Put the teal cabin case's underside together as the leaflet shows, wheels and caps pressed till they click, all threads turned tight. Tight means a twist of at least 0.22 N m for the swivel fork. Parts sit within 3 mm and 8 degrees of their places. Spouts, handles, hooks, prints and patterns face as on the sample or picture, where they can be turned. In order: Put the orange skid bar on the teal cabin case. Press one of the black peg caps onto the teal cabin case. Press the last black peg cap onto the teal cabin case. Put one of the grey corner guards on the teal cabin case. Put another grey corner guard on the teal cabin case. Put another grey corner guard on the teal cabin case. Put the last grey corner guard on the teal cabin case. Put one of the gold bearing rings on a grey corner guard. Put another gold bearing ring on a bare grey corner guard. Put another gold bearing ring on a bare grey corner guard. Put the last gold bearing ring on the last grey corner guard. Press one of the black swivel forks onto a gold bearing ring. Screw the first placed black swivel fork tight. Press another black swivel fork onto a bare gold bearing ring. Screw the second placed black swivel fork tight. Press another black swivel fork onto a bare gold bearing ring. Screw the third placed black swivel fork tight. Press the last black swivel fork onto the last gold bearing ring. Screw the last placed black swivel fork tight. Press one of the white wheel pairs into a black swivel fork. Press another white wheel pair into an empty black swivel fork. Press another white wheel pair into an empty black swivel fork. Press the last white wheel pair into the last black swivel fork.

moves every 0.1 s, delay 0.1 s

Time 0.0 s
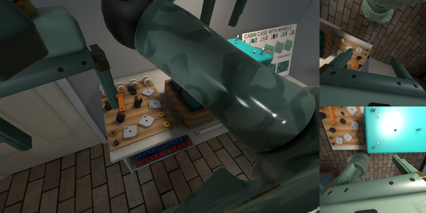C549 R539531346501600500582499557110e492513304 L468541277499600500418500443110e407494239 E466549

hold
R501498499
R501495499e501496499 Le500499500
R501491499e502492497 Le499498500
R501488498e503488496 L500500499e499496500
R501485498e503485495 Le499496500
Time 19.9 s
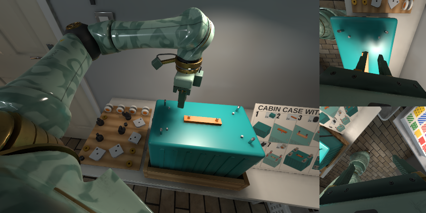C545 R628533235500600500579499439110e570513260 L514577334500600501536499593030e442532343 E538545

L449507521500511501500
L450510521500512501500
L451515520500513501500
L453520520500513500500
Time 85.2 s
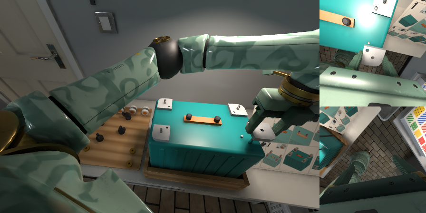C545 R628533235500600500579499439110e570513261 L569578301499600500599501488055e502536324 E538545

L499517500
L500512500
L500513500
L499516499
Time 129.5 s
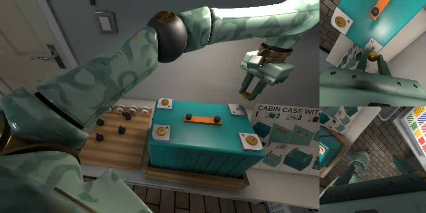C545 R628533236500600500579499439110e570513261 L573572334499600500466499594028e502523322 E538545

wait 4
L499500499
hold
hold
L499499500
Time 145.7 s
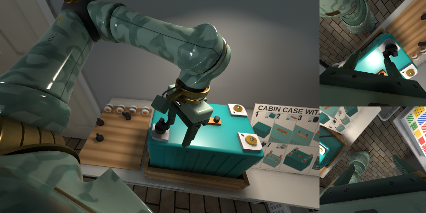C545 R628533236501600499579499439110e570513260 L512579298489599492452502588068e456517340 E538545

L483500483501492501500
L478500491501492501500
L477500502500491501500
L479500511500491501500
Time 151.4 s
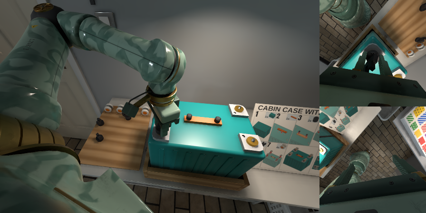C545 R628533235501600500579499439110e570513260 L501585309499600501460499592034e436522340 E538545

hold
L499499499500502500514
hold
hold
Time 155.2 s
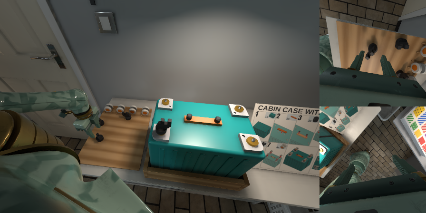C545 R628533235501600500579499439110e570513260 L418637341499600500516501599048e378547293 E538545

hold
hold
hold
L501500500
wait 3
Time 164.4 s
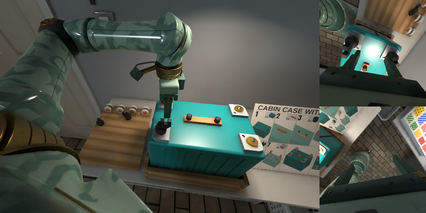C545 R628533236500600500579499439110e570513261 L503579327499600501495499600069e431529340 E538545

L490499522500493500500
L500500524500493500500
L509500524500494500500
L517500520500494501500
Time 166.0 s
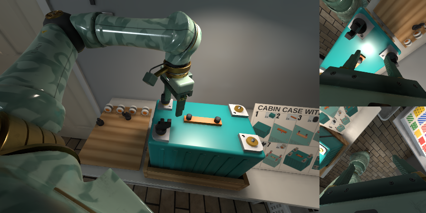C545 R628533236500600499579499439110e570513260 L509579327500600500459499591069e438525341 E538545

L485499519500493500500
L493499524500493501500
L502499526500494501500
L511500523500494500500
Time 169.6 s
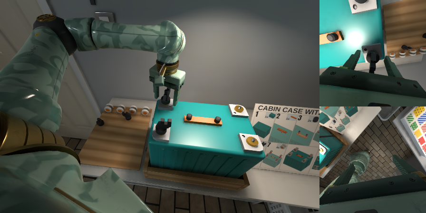C545 R628533235501600500579499439110e570513260 L505585343499600500414499551054e433527340 E538545

L499499500500500500461
hold
hold
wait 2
L500500499500519500500
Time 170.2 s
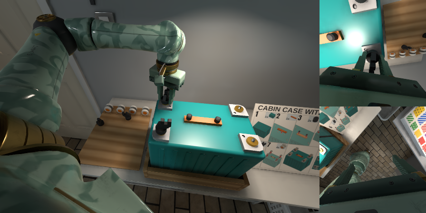C545 R628533236500600499579499439110e570513261 L505585343499600500414499551035e433527340 E538545

L500500499500537500500
L500500499500545499500
L500500499500546499500
L500500499500547500500
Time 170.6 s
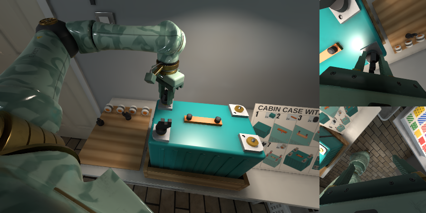C545 R628533236500600499579499439110e570513260 L505585343499600501449499586035e433530341 E538545

L500500499500545500500
L500499499500539500500
L500499499500532500500
L500499499500523500500
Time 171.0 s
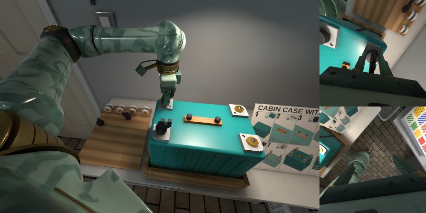C545 R628533235500600499579499439110e570513260 L505586343499600501507499600035e433533341 E538545

L500499499500516500500
L500499499500509500500
hold
hold
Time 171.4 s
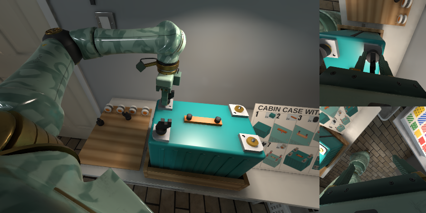C545 R628533235501600499579499439110e570513260 L505586343499600501525500597034e434534341 E538545

L499500500500501500513
hold
hold
L500499499
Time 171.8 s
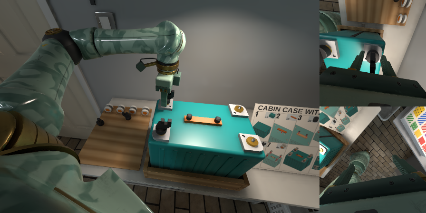C545 R628533236501600499579499439110e570513260 L505586343499600501526500597047e433534341 E538545

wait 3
L500493500
L499484500
L497472500500501500500
L492467501500502500500
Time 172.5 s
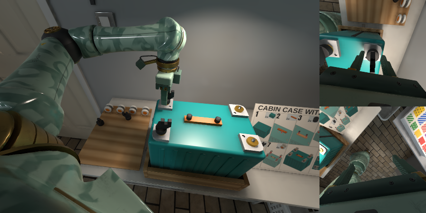C545 R628533235501600499579499439110e570513260 L505581343499600501526500596047e433531341 E538545

L477487504500504500500
L462513507500506500500
L454530509500507500500
L454532510500508500500
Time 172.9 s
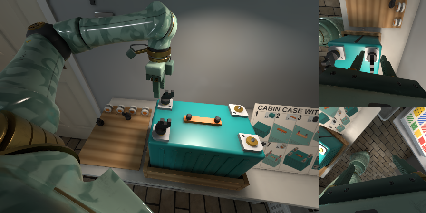C545 R628533236500600500579499439110e570513261 L496578345499600501531500595047e425532339 E538545

L456531510500508500500
L456530510500508500500
L455530511500508500500
L454530512500508501500
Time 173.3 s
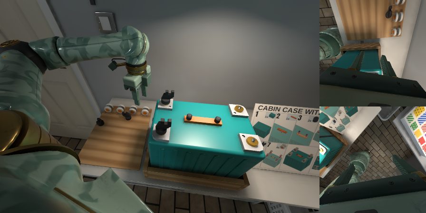C545 R628533236500600500579499439110e570513261 L475593349499600500544500590047e404540328 E538545

L455529513500509501500
L455529513500509500500
L455529513500509500500
L455530512501508500500
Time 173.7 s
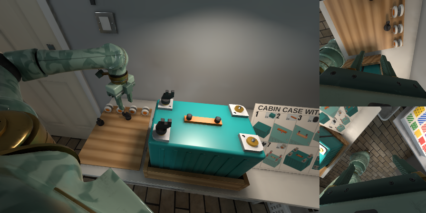C545 R628533235500600500579499439110e570513260 L456605355499600499554501584047e393540318 E538545

L456530511501508500500
L456530511500508500500
L455530512500509500500
L455529512501509500500
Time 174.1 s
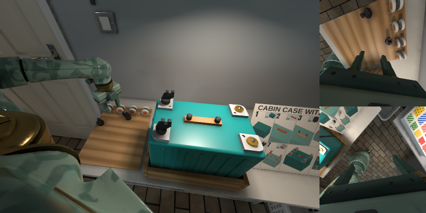C545 R628533236500600500579499439110e570513261 L440617359499600499563501578047e389540313 E538545

L455528512501508500500
L456528512501508500500
L461527511500507500500
L468524509500506501500
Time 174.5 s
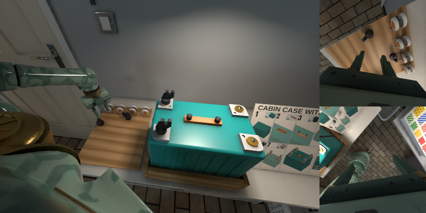C545 R628533236500600500579499439110e570513261 L419630365499600499573501569047e388540311 E538545

L480517505501504501500
L491511502501503500500
L497505500
L500501500
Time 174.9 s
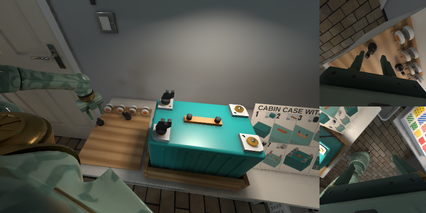C545 R628533235501600500579499439110e570513260 L412637366499600499576502565047e388540312 E538545

hold
hold
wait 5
L500505500
L500511500
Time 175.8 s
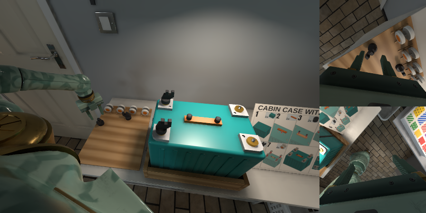C545 R628533236501600499579499439110e570513261 L412637367499600499576501564047e389541313 E538545

L500520500
L500526500
L500528499
L500525499
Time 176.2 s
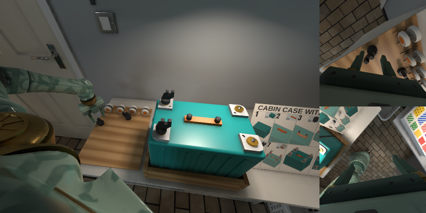C545 R628533236501600500579499439110e570513260 L412646367499600499576502564047e392544317 E538545

L500518500
L500510500
L500504500
hold
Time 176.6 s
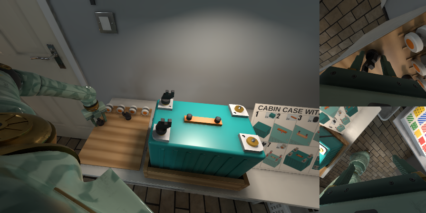C545 R628533235501600500579499439110e570513260 L412653366499600499577502564047e395546319 E538545

hold
L500499500500500500460
L500499500500500500460
L500499500500500500460
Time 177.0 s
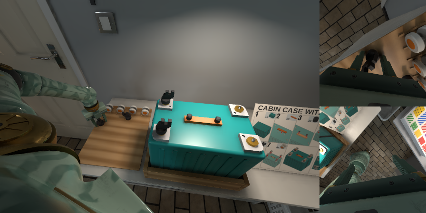C545 R628533236501600500579499439110e570513261 L412653367499600499577502564035e395546319 E538545

L500499499500500500490
L500499499500500500490
L500499500500500500490
L500500500
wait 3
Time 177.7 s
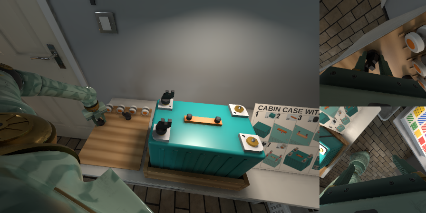C545 R628533236501600499579499439110e570513261 L412653367499600499577502564034e395546319 E538545

hold
L499492499
L501482499500499500500
L509469498500494500500
L518460496500488500500
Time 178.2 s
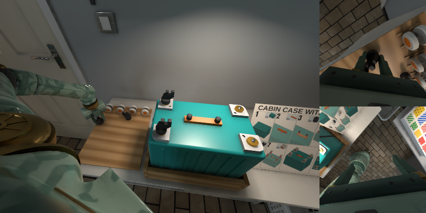C545 R628533235501600499579499439110e570513260 L413646366499600499574501567034e392543316 E538545

L527456494500486500500
Re500500501 L533456492499486500500e492495490
L538458491499486500500
L540459491500485500500
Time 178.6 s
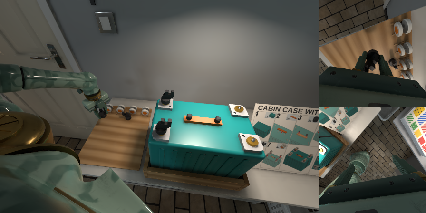C545 R628533235501600499579499439110e570513260 L426628364498600500559501581034e388540312 E538545

L540459491500486500500
L540458491499486500500
L539458491499487500500
L539457492499487500500
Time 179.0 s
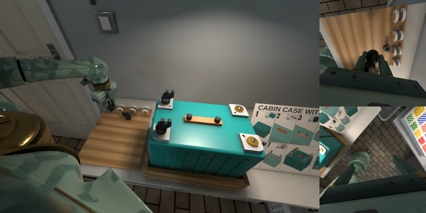C545 R628533235501600499579499439110e570513260 L442611360498600500542500591034e390539314 E538545

L539457492499487499500
L539457491499487499500
L539458491499487500500
L540458492500487500500
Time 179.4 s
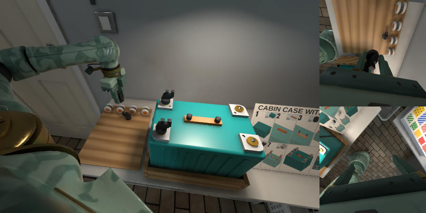C545 R628533235501600499579499439110e570513260 L458593357499600500524500597034e396540321 E538545

L541461492500487500500e528494525
L542462491500486500500e531487525
L544464490499487500500e534486524
L546467489499487500500
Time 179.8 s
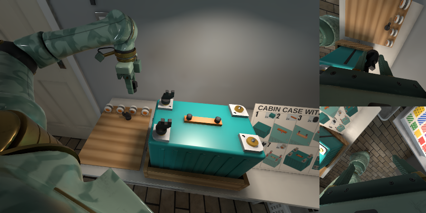C545 R628533235501600499579499439110e570513261 L476578354499600500505500600034e409536331 E538545

L549472489500487500500
L550476489500487500500
L553479489500488499500
L554483489500488499500
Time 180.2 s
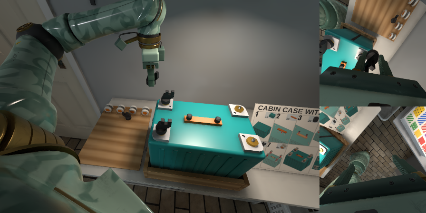C545 R628533236501600499579499439110e570513261 L497567350498600500487500599034e428528339 E538545

L555488488500489499500
L555491488500490499500
L556494488500490499500
L556497488501490499500
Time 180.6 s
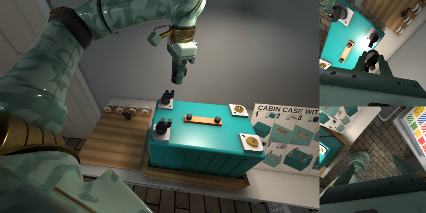C545 R628533236501600499579499439110e570513261 L520563345498600500472500596034e450522341 E538545

L556500488501491499500
L556502488500491499500
L556503488500491499500
L556504489500491499500
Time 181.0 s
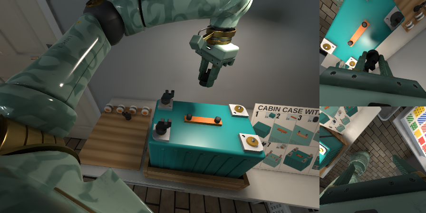C545 R628533236501600499579499439110e570513261 L543564340498600500459499591034e473519338 E538545

L556506489500490499500
L555508489501490499500
L549509490501490499500
L542510491501491499500
